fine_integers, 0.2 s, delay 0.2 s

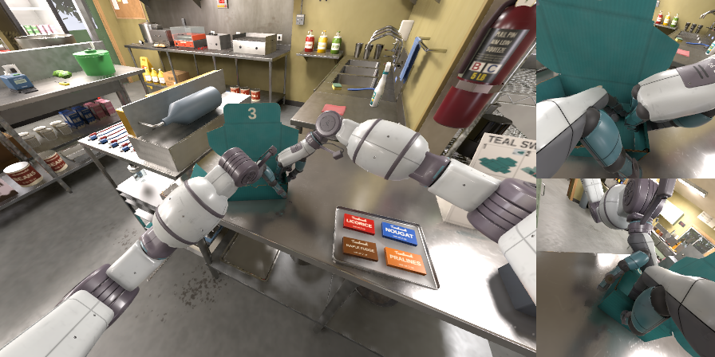R 751 -71 55, 9 8 -99, -12 99 6, 0, tips 21 54 149, 24 76 153, 9 56 78. L 732 -31 42, 5 -61 -79, -92 -33 19, 100, tips 21 3 153, 30 -119 154, 6 -116 154. Base. Head 0 42. Camera 199 0 551, 75 0 -67, 0 -100 0
75082,-7143,5526,-1710,30371,1076,0,2054,5351,14928,2390,7616,15261,894,5553,7818,73233,-3094,4211,21536,-14121,5394,9996,2077,284,15312,3013,-11903,15444,633,-11602,15450,0,0,0,13,7327

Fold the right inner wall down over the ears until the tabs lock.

75383,-7143,5226,-1710,30371,1076,0,2476,7349,14119,2785,5332,14464,891,5556,7809,73562,-3105,3909,21531,-14122,5387,10474,2088,320,15307,3030,-11877,15436,442,-12529,15442,0,3,1,18,7326
